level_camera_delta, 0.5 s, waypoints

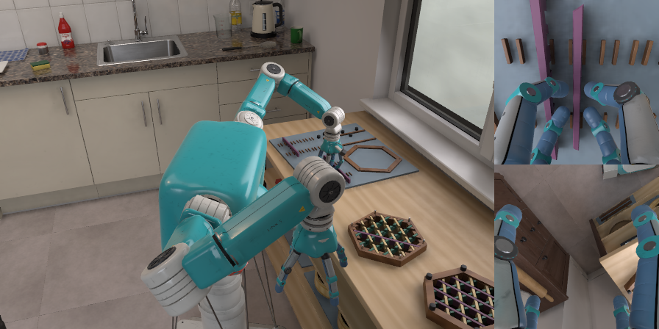R 108 630 640, 0 100 0, 90 0 43, 126, tips 0 -73 123, 72 0 123, 0 72 123, -72 0 123. L 305 936 1548, 0 100 -1, -42 -1 -91, 25, tips 0 20 123, 20 0 123, 0 -19 123, -20 0 123. Base. Camera 974, -1 51 86, 100 3 0

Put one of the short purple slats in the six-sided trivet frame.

R500500500t500500500m500500500 L500508500500500500485t500491500i491500500m500508500r506500500 B500500500
